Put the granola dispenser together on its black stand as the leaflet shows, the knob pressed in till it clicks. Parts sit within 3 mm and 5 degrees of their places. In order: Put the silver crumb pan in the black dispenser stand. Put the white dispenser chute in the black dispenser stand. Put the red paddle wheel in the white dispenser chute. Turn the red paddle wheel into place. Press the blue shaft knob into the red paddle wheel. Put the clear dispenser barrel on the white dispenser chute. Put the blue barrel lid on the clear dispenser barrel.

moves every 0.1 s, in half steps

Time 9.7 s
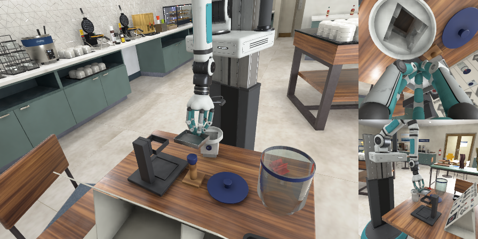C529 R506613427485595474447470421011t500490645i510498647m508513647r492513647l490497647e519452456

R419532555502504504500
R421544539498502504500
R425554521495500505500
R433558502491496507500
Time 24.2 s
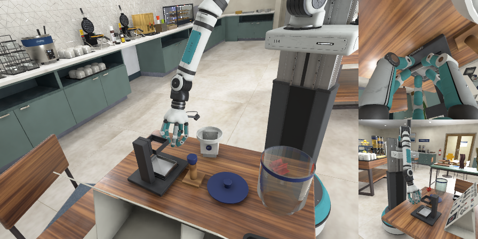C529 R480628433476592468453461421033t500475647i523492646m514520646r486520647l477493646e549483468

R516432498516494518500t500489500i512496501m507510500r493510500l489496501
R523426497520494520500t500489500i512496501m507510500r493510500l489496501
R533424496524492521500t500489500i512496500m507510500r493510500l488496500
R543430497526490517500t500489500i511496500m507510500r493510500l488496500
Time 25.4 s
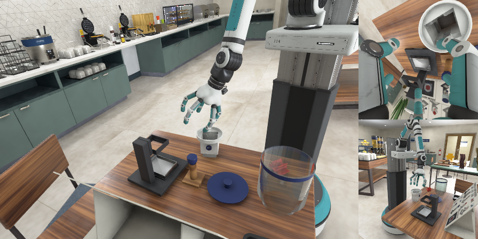C529 R508599430455589509484501401117t500433647i563480647m539554647r461554647l437480647e574453451

R551524496529492479500m503504500
R547526496525496475500
R539526497519498474500
R532522498513498475500
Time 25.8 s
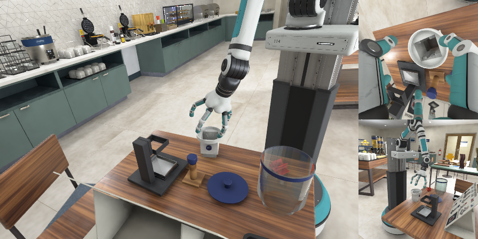C529 R520605429469591527491525404129t500428647i569478647m542559647r457559647l431478647e575458445

R522516501508498481500
R514510500504500486500
hold
R502500502500500498500
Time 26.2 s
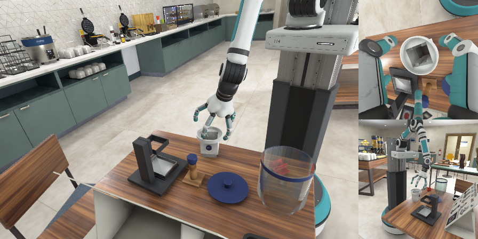C529 R524608429479593531494530405129t500427647i569478647m542559647r457559647l431478647e574461443

hold
hold
R500500504
R497506508
R495514509
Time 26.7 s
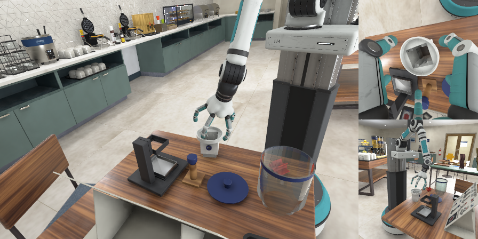C529 R523609430479593531494530405129t500427647i569478647m542559647r457559647l431478647e574461443

R495520511
R492530513
R492538515
R490542517
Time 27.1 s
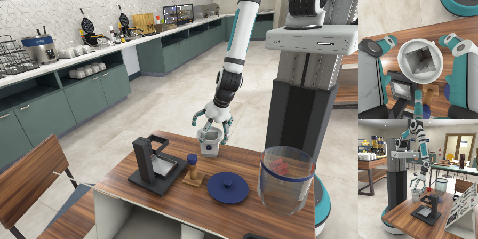C529 R522616432479593531495530405129t500427647i569478647m542559647r457559647l431478647e570466443

R492542519
R492538517
R492530513
R495520509
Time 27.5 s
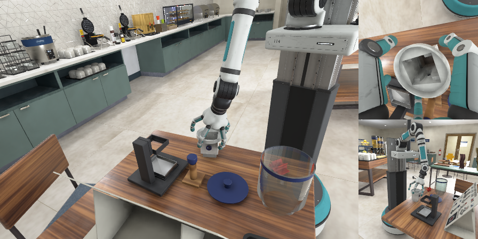C529 R520624435479593531494530405129t500427647i569478647m542559647r457559647l431478647e567473442

R497514506
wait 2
R502498502t500503500i499500500m500499500l501500500
Rt500506500i496501500m498496500r502497500l504501500
hold
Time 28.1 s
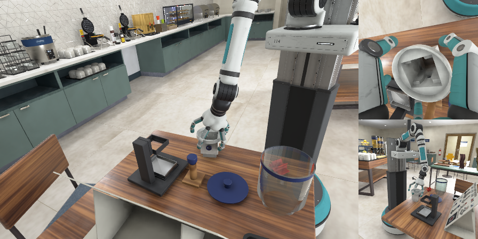C529 R520625435479593531494530405127t500430647i568478647m542558647r457559647l432478647e566474442

Ri496501500m498497500l504501500
Ri496502500m497497500r502497500l504501500
Ri496502500m497497500r502497500l504501500
Rt500501500i496502500m497496500r502497500l504501500
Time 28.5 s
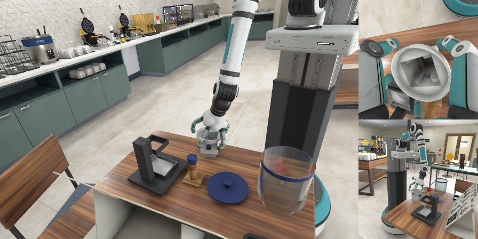C529 R520625435479593531494530405119t500433647i563480647m539555647r460555647l437480647e566474442

Rt500502500i496501500m498496500r502497500l504501500
Rt500503500i496501500m498496500r502497500l504501500
Rt500503500i496501500m497496500r502497500l504501500
Rt500503500i496501500m500501500r502497500l499500500
Rt500499500i496501500m500501500r502497500l499500500
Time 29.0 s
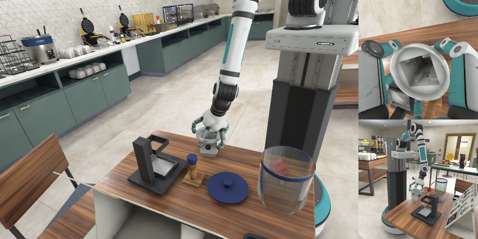C529 R520625435479593531494530405111t500436647i557481647m538552647r463551647l439480647e566474442

Rt500498500i496501500r503496500
Ri495502500
Rr503496500
Ri495502500r503496500
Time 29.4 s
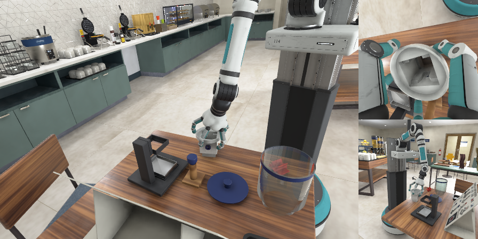C529 R520625435479593531494530405110t500434647i553483647m538553647r466547647l439480647e566474442

Ri499500500r503496500
Rr503496500
Rt500507500i493502499m496493500r504494499l507502500
Rt500519498i477508494m486480497r513482495l523507497
Rt500529495i463512488m477468492r521471489l537512492
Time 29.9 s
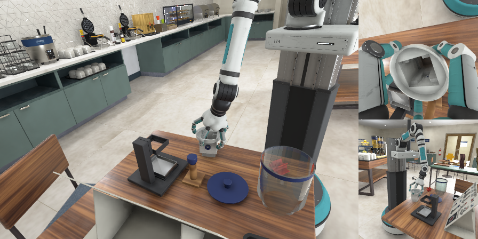C529 R520626435479593531494530405102t500438647i550484646m537550646r469543646l441481647e566474442

Rt500530494i461512486m475466490r523468487l541513490
R500496502i464507487m476473492r520472489l542513489
R502486502i464506487m475476492
R502474502i464505487m475477492r519473490
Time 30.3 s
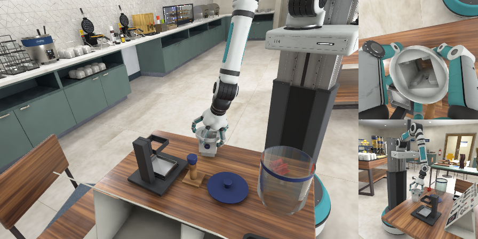C529 R520624435479593531494530405093t500441646i548488646m536543646r472540645l441481646e566474443

R500456502i464504487m474477492
R500444502
R502450502
R502466502500500498500i463502487m473478492l542512489
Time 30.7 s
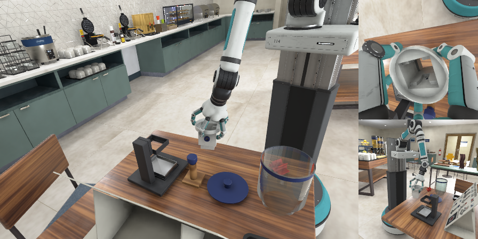C529 R520614435479593531495530405093t500441646i547488646m535543646r472539645l441481646e569466445

R500482502
Ri463501487m472479492
hold
hold
R500496502498504502500i463500487m472480492
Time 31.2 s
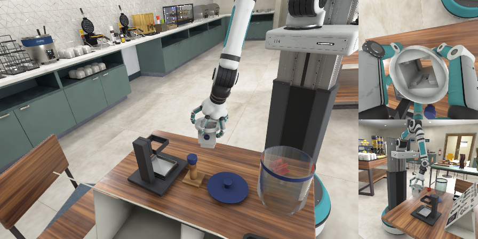C529 R519613435479593531495530405093t500441646i547488646m535544646r471539645l441481646e569464446

R498492500498508504500
R494488499496516503500i463499487m471481492
R490484497495522505500
R488480497493528507500i463497488m471482493
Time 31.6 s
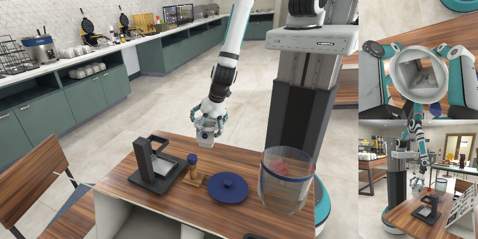C529 R518611435480593530483527405093t500441646i547487646m535544646r471539645l441481646e570463446

R488478497493532509500
R486476496493534509500
R486476496491534507500t500528494i463496487m470483492l541512490
R486476496491534507500
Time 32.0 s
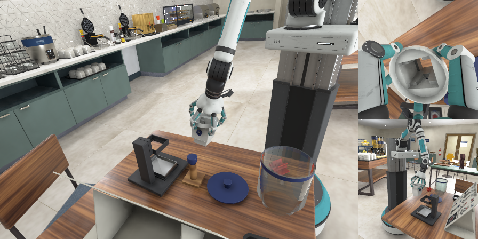C529 R515607433482594530459520411093t500441646i547487646m535544646r471539645l441481646e570461448

R486478496491534507500
R487478494491534507500i463495487m470484492
R487478494491536507500
R486478496493536507500i463493487m469485492
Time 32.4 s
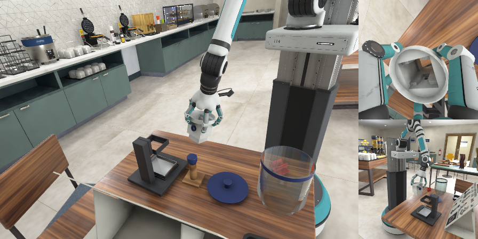C529 R512602432484595528437512424093t500441646i547487646m534544646r471539645l441481646e570460449

R484478496491534507500
R482478496491534507500
R484478496491534507500t500527495i463492488m469486493r521474491
R485478494491534507500
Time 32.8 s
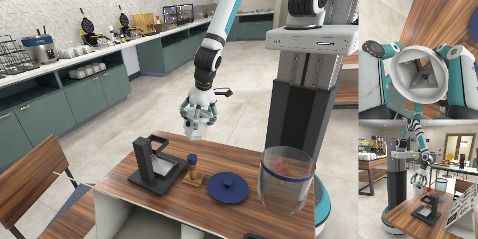C529 R509598430487596526419504442093t500441646i547487646m534544646r471539645l441481646e570458451

R485478494491534505500
R485480494491534505500t500528495i463491488m469487493r521474490
R485480494491536505500
R483478494491536505500m468488493
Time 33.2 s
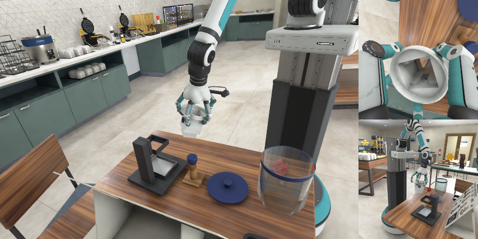C529 R506594428489597523406498465093t500441646i547487646m534544646r471539645l441481646e569458452

R484480496491534505500
R483482494489534505500
R483482494490534503500
R483480494492534503500t500528494i464491488m467489492
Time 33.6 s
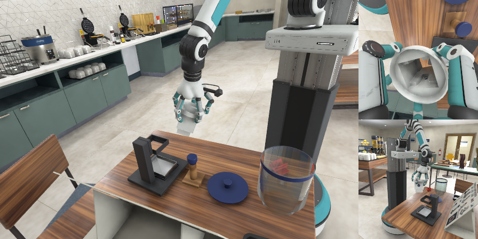C529 R502590426492598519401494491093t500441646i547487646m534544646r471539645l441481646e568457454

R483482494492534503500
R481482494490536503500
R482482496492534503500
R490488499496520502500
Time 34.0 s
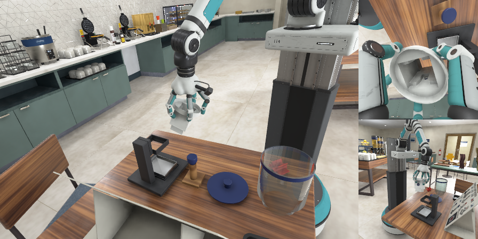C529 R498587425494599514402492517093t500441646i547487646m534545646r471539645l441480646e567458456

hold
hold
hold
hold
R492492497496514502500
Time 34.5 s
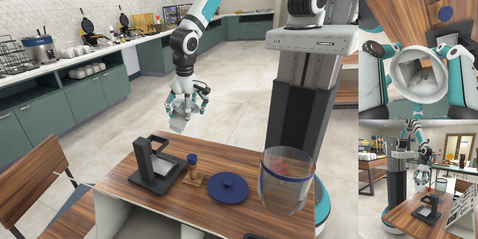C529 R497587424495599514402492520093t500441646i547487646m534545646r471539645l441480646e567458456

R483486494492530501500
R479484493490536501500
R479484493490536501500
R479484491490534501500
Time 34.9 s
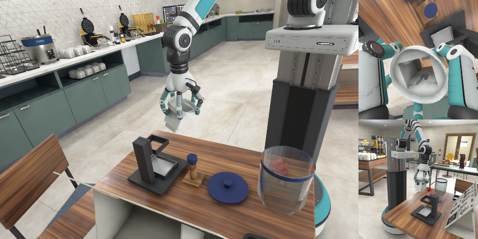C529 R493584422497600508410494543093t500441646i547487646m534545646r471539645l441480646e566459457

R479486491490534499500i465491489r521473490l542512490
R479486493490534499500
R479486493490536499500
R479488491490536499500
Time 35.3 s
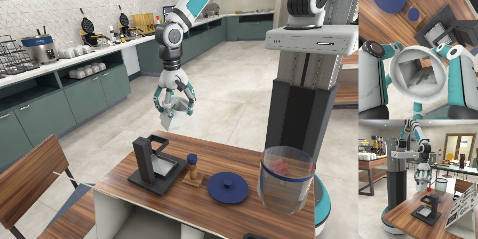C529 R489582420499600502424498565093t500441646i547487646m534545646r470539645l441480646e563461458

R479488491490534497500
R477490491488534497500
R477494491488534497500
R477496493491534495500i466490489m469489493r522473490l541512490
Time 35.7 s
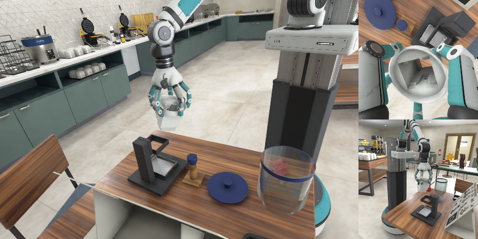C529 R484580417502600494444506582093t500441646i547487646m534545646r470539645l441480646e561464460

R475494491491534495500
R475496491489534495500
R477496491489534495500l542512490
R477498491489534495500
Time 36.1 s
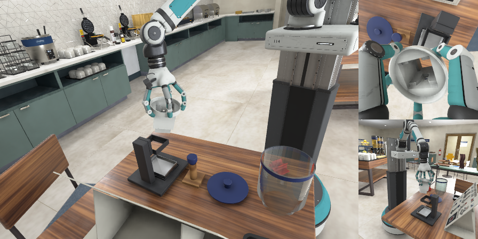C529 R478580415504599486467514593093t500441646i547487646m534545646r470539645l441480646e558469461

R475498491489534493500
R477502491489534491500
R477504491491534491500
R477506491489532491500
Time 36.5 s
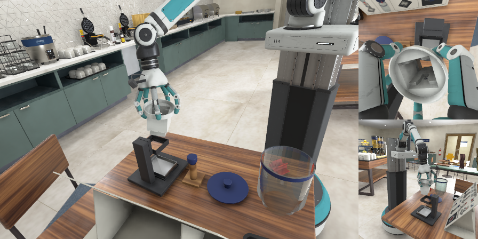C529 R473580412506597478493523597093t500441646i547487646m534545646r471539645l441480646e554475462

R477508491489532491500
R477510491489532491500
R479510491489532491500
R481508494489530491500
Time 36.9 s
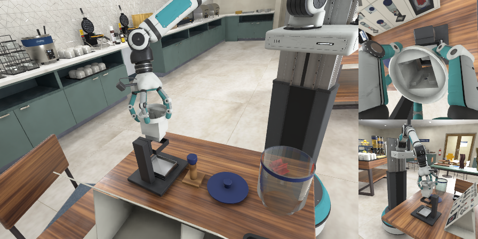C529 R467583410507595469518530594093t500441646i547487646m534545646r471539645l441480646e551482463

R483506494491524491500
R489504495493516493500
R494502497496510498500
R498500500498506500500
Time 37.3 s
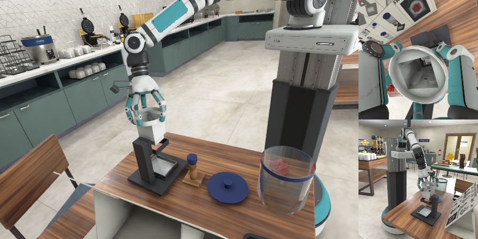C529 R464584408507593463532533589093t500441646i547487646m534545646r471539645l441480646e549487464

hold
hold
R504496502
hold
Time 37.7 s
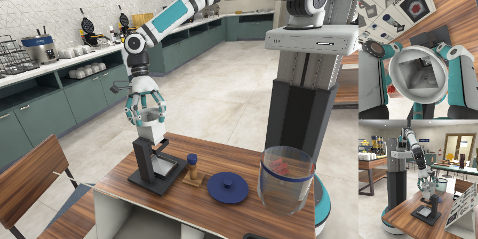C529 R464585408507593463533533588093t500441646i547487646m534545646r471539645l441480646e549487464

hold
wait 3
R504498500i467490489m470489493l542513489
hold
R502496500
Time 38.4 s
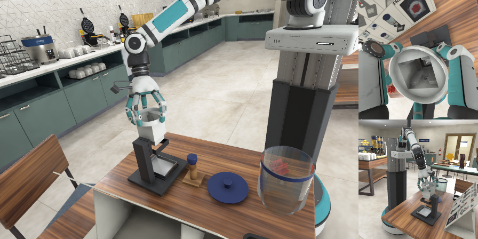C529 R465585408507593463533533588093t500441646i547487646m534545646r471539645l441480646e549487464

hold
hold
R504500502
R502504502
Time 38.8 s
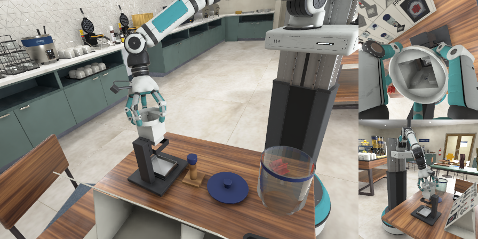C529 R464584408506593463533533588093t500441646i547487646m534545646r471539645l441480646e549487464

R502510502
R500514502500498500500
R502518504
R502520504
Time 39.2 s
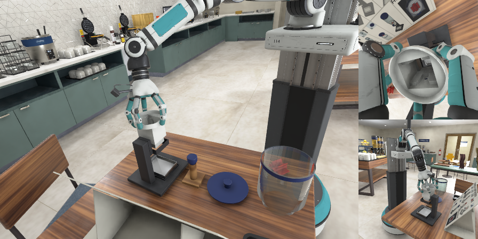C529 R464588408507593463532533589093t500441646i547487646m534545646r471539645l441480646e548490464

R502520502t499528494i468490490
R502518502
R502516502
R502514502
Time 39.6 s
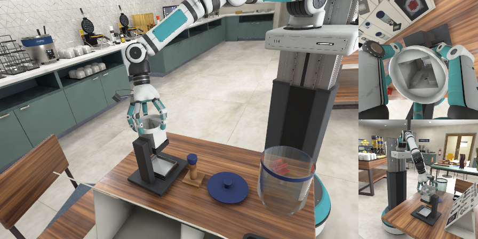C529 R464593408507593463532533589093t500441646i547487646m534545646r471539645l441480646e548493464

R502514500
R502512500t499528494m471490493
R502506500
R502502502
